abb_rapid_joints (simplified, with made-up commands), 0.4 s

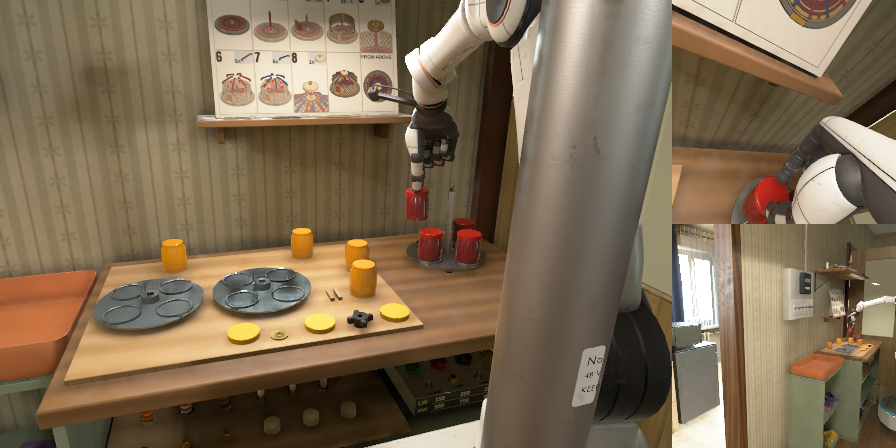R joints 13 19 86 -32 49 20, 726 -179 192, 0 1 -100, 82 -57 -1, 15, tips 22 40 177, 22 89 178, 9 64 89, -15 61 79, -31 59 72. Torso joints 469. Base. Camera -219 321 443, 90 -28 -32, -30 -96 1
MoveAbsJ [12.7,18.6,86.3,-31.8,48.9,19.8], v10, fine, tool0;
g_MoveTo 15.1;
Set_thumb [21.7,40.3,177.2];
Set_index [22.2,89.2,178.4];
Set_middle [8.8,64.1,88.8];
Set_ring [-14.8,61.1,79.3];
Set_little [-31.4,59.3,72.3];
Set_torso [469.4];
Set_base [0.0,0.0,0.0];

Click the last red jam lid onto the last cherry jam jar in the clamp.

MoveAbsJ [16.8,26.4,79.5,-27.2,45.5,13.2], v200, fine, tool0;
g_MoveTo 0.6;
Set_thumb [23.5,60.8,171.9];
Set_index [24.9,70.1,172.3];
Set_middle [9.1,63.5,89.2];
Set_ring [-14.7,61.2,79.1];
Set_little [-30.3,58.6,72.6];
